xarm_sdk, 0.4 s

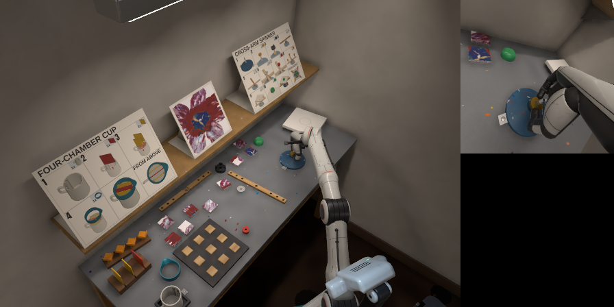R 779 -389 844, 3 1 -100, 87 -50 2, 16, tips 24 41 155, 24 91 156, 9 64 89, -14 61 79, -31 60 72. Base. Camera -181 663 2202, 59 -40 -70, -55 -83 0
arm.set_servo_cartesian([778.8, -388.9, 844.3, 178.6, -1.2, 60.1])
arm.set_gripper_position(98)
arm.move_thumb(23.9, 40.6, 154.6)
arm.move_index(24.5, 90.9, 156.4)
arm.move_middle(9.2, 64.3, 89.3)
arm.move_ring(-14.3, 61.3, 79.3)
arm.move_little(-31.3, 59.6, 72.0)
base.move(0.0, 0.0, 0.0)

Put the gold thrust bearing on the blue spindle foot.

arm.set_servo_cartesian([778.9, -389.0, 835.1, 178.5, -1.1, 60.1])
arm.set_gripper_position(2)
arm.move_thumb(25.9, 48.7, 152.4)
arm.move_index(25.5, 83.4, 153.9)
arm.move_middle(9.3, 64.4, 89.3)
arm.move_ring(-14.5, 61.7, 78.9)
arm.move_little(-30.7, 59.6, 72.1)
